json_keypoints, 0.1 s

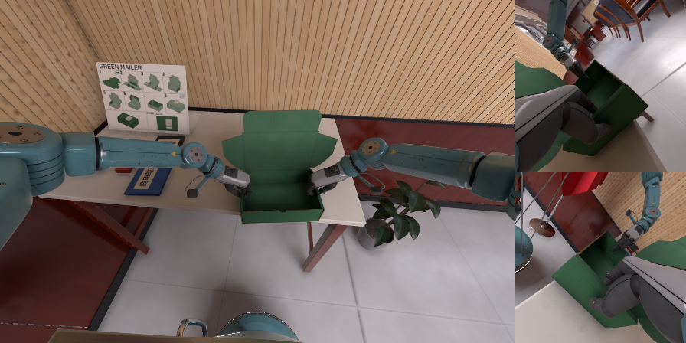R 522 -171 828, 10 11 -99, -9 99 10, 1, tips 16 34 123, 17 54 123, 7 46 61. L 501 72 830, 8 -11 -99, -8 99 -11, 0, tips 15 -38 123, 16 -56 124, 7 -46 61. Base. Head 3 49. Camera 146 5 1357, 66 3 -75, 5 -100 0
{"right": {"points": [509.3, -184.0, 947.0, 522.7, -181.4, 827.3, 520.7, -160.5, 829.4], "thumb": [15.7, 34.0, 123.3], "index": [17.0, 53.8, 122.7], "middle": [6.5, 46.4, 60.6]}, "left": {"points": [491.4, 84.4, 949.1, 500.5, 81.5, 829.1, 502.1, 61.7, 831.3], "thumb": [15.0, -38.0, 123.1], "index": [16.2, -55.9, 124.1], "middle": [6.5, -45.7, 61.4]}, "base": [0.0, 0.0, 0.000], "head": [0.050, 0.851]}

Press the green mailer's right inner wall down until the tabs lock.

{"right": {"points": [513.0, -186.6, 945.1, 525.0, -183.2, 825.3, 523.3, -163.4, 827.3], "thumb": [16.6, 46.8, 119.3], "index": [17.8, 47.7, 120.5], "middle": [6.5, 45.4, 62.2]}, "left": {"points": [496.7, 84.6, 946.7, 504.9, 81.8, 826.6, 506.4, 62.0, 828.8], "thumb": [18.1, -56.0, 115.6], "index": [19.2, -38.9, 116.6], "middle": [6.5, -45.0, 62.5]}, "base": [0.0, -0.1, 0.000], "head": [0.049, 0.850]}
